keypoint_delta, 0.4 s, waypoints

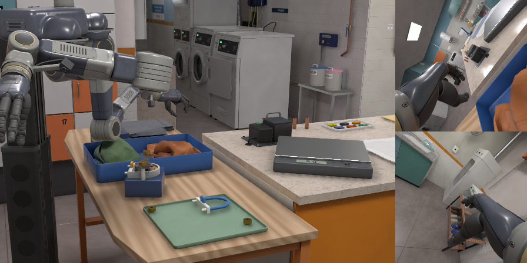R -362 274 970, 0 94 -34, 13 -34 -93, 96, tips 15 -12 123, 21 106 124, 4 106 125, -13 107 122, -28 104 102. L -73 488 2175, 35 82 46, -89 44 -10, 33, tips 15 -23 124, 24 -71 125, 6 -71 125, -10 -40 66, -21 -39 60. Base. Camera 699, 0 26 97, 100 -1 0

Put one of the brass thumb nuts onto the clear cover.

R500500500 L588500403539500475528498459t500501500i500500500m500500500r500500500l500500501 B500500500
